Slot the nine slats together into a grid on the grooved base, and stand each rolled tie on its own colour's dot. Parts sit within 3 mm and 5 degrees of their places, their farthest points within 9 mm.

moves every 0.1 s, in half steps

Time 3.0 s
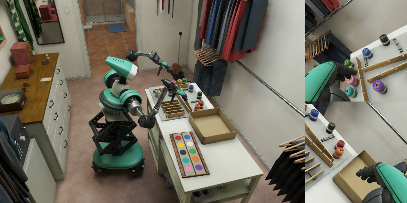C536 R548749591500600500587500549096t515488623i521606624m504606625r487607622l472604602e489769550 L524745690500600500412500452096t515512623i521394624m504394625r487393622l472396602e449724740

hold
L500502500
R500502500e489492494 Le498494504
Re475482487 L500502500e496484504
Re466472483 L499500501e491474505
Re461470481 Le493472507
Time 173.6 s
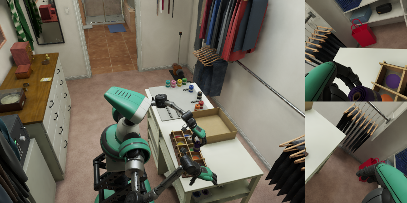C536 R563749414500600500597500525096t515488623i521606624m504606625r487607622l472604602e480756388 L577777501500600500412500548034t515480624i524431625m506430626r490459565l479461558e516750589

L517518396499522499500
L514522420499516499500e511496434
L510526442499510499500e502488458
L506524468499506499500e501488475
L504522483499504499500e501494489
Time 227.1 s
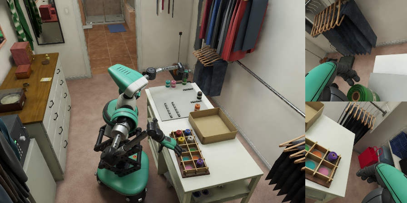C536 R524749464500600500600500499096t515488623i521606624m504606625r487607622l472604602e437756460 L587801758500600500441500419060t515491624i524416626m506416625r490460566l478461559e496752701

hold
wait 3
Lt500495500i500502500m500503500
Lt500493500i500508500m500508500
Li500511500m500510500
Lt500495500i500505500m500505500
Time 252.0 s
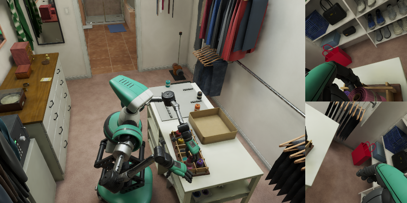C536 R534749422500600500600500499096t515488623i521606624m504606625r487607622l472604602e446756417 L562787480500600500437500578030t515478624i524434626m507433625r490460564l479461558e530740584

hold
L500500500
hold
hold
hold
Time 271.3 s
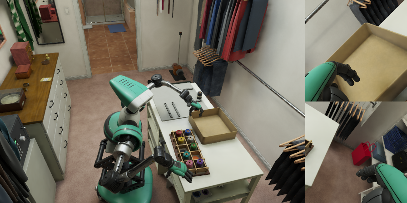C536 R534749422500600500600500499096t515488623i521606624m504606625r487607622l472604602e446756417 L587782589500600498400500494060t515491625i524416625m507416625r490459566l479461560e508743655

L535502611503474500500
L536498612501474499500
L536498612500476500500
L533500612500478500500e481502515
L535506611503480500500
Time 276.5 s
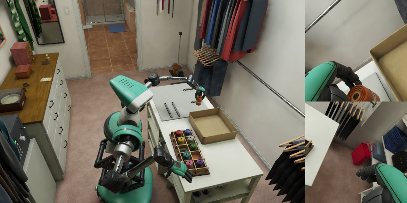C536 R534749422500600500600500499096t515488623i521606624m504606625r487607622l472604602e446756417 L601772628501600500404501473035t515479624i524430625m507429625r491459563l479461557e502743660

L479466393500522500500l500500501
L478484388500522500500l500500501
L478496385500522500500e525488477
L478500385501524501500r500500501l500500501e528484475
L478498385499524501500e529486469
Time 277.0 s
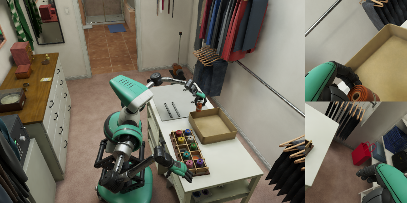C536 R534749422500600500600500499096t515488623i521606624m504606625r487607622l472604602e446756417 L596768599501600501400501494034t515479624i524430625m507430625r491459564l479461558e508740654

L477500384499524501500e533490465
L478500383499524501500e535488461
L478500383500526500500
L478498385500526500500t500499500
L478498385499526499500
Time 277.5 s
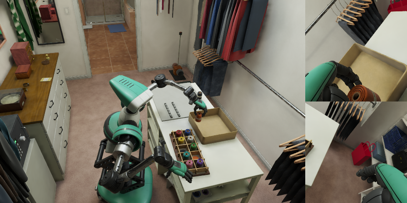C536 R534749422500600500600500499096t515488623i521606624m504606625r487607622l472604602e446756417 L590769569500600501401500516035t515479624i524430625m507430625r491459565l479461558e517737644

L478498385499524499500e533486447
L478498385500524500500
L478498385500524500500
L478500385499524501500
L478502385497524500500e527492428
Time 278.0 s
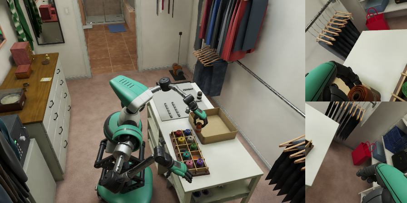C536 R534749422500600500600500499096t515488623i521606624m504606625r487607622l472604602e446756417 L584769539500600500407500537035t515479624i524430625m507430625r491459565l479461558e526735627

L478506385499522499500
L478510385499520499500
L478518388500520500500
L479530395500518500500
L481540407499516499500e510514430
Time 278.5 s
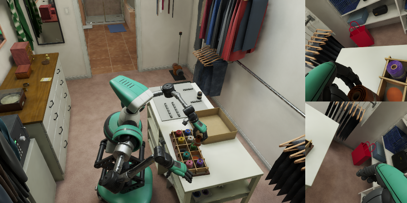C536 R534749421500600500600500499096t515488623i521606624m504606625r487607622l472604602e446756417 L579774510500600501415499553035t515479624i524430625m507430625r491459565l479461558e531736606

L487546431499512499500e506516449
L491546454499510499500e505520469
L496542477e503520489
L498534491497504500500e504514496
L499524499
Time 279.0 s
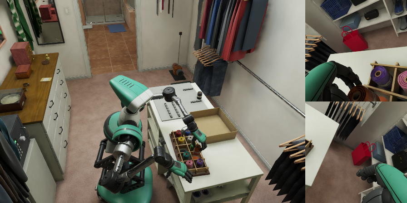C536 R534749422500600500600500499096t515488623i521606624m504606625r487607622l472604602e446756417 L577785501500600500419500559034t515479624i524430625m507430625r491459565l479461558e532740598

L500518500500502500500
L500510500
L500508500
L499506501
hold
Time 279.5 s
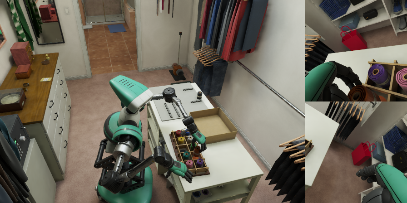C536 R534749422500600500600500499096t515488623i521606624m504606625r487607622l472604602e446756417 L577787501500600500419500559034t515479624i524430625m507430625r491459565l479461558e533742598

hold
L500498500
hold
hold
hold
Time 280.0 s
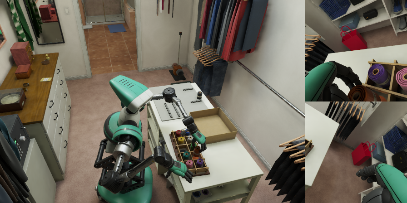C536 R534749422500600500600500499096t515488623i521606624m504606625r487607622l472604602e446756417 L577787501500600500419500559034t515479624i524430625m507430625r491459565l479461558e533742598

hold
L499504501500500497500
L499512501499500496500
L499524501
L500530500
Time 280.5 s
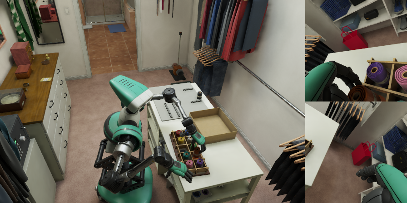C536 R534749422500600500600500499096t515488623i521606624m504606625r487607622l472604602e446756417 L577791501502600500419502559034t515479624i524430625m507430625r491459565l479461558e533743599

L500534500
L499534501
L499532501
L500526500
L500516500
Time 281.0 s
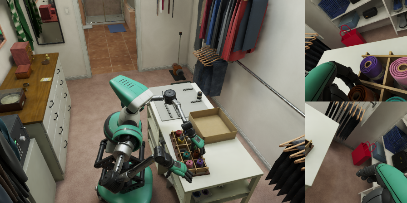C536 R534749422500600500600500499096t515488623i521606624m504606625r487607622l472604602e446756417 L577799501502600500419502559034t515479624i524430625m507430625r491459565l479461558e534747599

L500508500
hold
hold
L499500501
hold
hold
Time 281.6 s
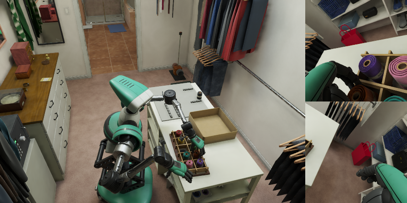C536 R534749422500600500600500499096t515488623i521606624m504606625r487607622l472604602e446756417 L577800501502600500419502559034t515479624i524430625m507430625r491459565l479461558e534748599

Lt500502500i500497500m500497500
L500498500t500507500i500491500m500491500r500500501l500500501
Lt500511500i500487500m500487500
hold
Li500494500
hold
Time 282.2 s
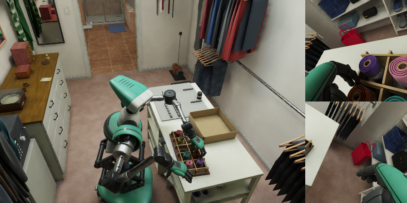C536 R534749422500600500600500499096t515488623i521606624m504606625r487607622l472604602e446756417 L577800501502600500419502559059t515490624i524416626m507416625r491459565l478461559e534748599

hold
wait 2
L500482500
L501462504500498500500e497476500
L504438523500494500500
L509428546497488500500
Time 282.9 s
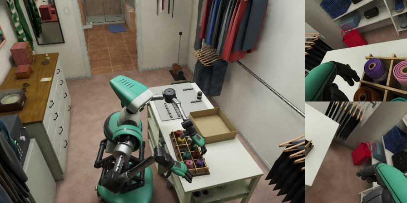C536 R534749421500600500600500499096t515488623i521606624m504606625r487607622l472604602e446756417 L578793503502600500418502557059t515490624i524416626m507416625r491459565l478461559e533744600

L517438576497484500500
L520458597497482503500e489480574
L524474610498478504500e484486581
L524484613497476503500e480494585
L524492613497476503500e476500584
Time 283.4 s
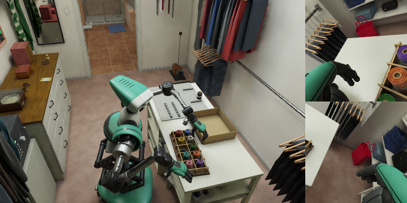C536 R534749422500600500600500499096t515488623i521606624m504606625r487607622l472604602e446756417 L583782527501600497409503542059t515490624i524416626m507416625r491459565l478461559e530739620

L524496613497476503500
L525496615497474503500
L523500616497474503500
L524500613497472503500e464504565
L524500613497472503500e463500557
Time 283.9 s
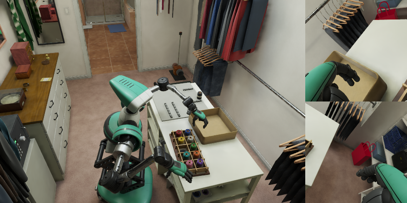C536 R534749422500600500600500499096t515488623i521606624m504606625r487607622l472604602e446756417 L589782557501600493402502520059t515490624i524416626m507416625r491459565l478461559e521742639

L524498613497472500500
L524500613496470501500
L524500613496470501500
L524500613496470501500
L524500613497470500500e463504536
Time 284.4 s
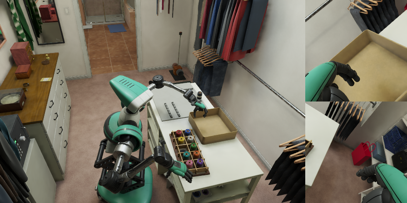C536 R534749422500600500600500499096t515488623i521606624m504606625r487607622l472604602e446756417 L595782586502599489400501494059t515490624i524416626m507416625r491459565l478461559e511745652

L524498613497468500500
L524498613496468498500
L522502615494470500500
L525500615496470498500
L524500613496470498500
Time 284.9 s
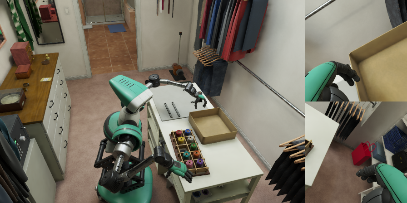C536 R534749422500600500600500499096t515488623i521606624m504606625r487607622l472604602e446756417 L601782616506599486406501466059t515490624i524416626m507416625r491459565l478461559e503747660

L524500613496470498500e482502513
L522498612496470498500e487498509
L524498613497472497500e494500505
L524498613497472497500e497502503
L522500615497474497500e500500500
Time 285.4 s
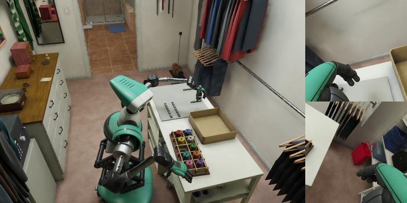C536 R534749422500600500600500499096t515488623i521606624m504606625r487607622l472604602e446756417 L608782645511598484418500443059t515490624i524416626m507416625r491459565l478461559e500747662

L522500612497474497500
L522502612497474497500
L522508612499476499500
L524510610499478496500
L524516608499480496500
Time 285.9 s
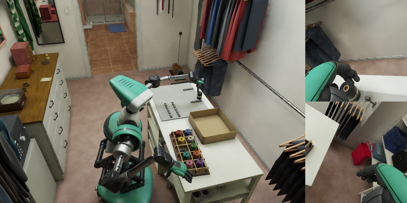C536 R534749422500600500600500499096t515488623i521606624m504606625r487607622l472604602e446756417 L614783674516597484432500427059t515490624i524416626m507416625r491459565l478461559e504748659

L520526595500482497500
L518532577500484497500
L511536549500490497500
L506532522501494499500
L503520506
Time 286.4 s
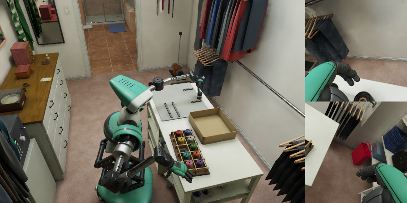C536 R534749422500600500600500499096t515488623i521606624m504606625r487607622l472604602e446756417 L617791691520597485441500419059t515490624i524416626m507416625r491459565l478461559e512751653

hold
hold
hold
hold
L499506499499500499500
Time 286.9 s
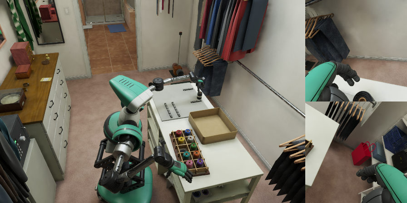C536 R534749422500600500600500499096t515488623i521606624m504606625r487607622l472604602e446756417 L617792692520597486441500419059t515490624i524416626m507416625r491459565l478461559e512752653

L499512499
L497522500
L499526501
L499528501
L500526500
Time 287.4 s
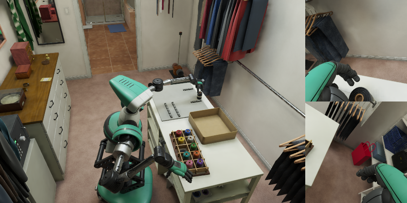C536 R534749422500600500600500499096t515488623i521606624m504606625r487607622l472604602e446756417 L617798692520597485441500419059t515490624i524416626m507416625r491459565l478461559e511754654

L500520500
L500512500e503498500
L500506497
hold
hold
L499498501
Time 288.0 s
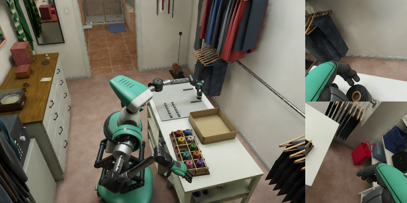C536 R534749422500600500600500499096t515488623i521606624m504606625r487607622l472604602e446756417 L617801691520597485441500419059t515490624i524416626m507416625r491459565l478461559e511755654

hold
hold
Lt500494500i500505500m500506500
Li500511500m500511500
Lt500494500m500505500
